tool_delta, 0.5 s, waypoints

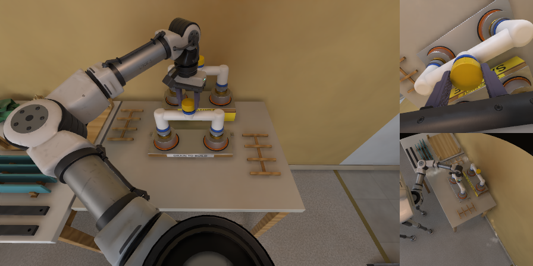R -40 385 479, 0 100 0, -95 -1 32, 49. Base. Camera 1421, 0 75 66, 100 0 0

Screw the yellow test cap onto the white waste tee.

R498500502500501633496 B501500500
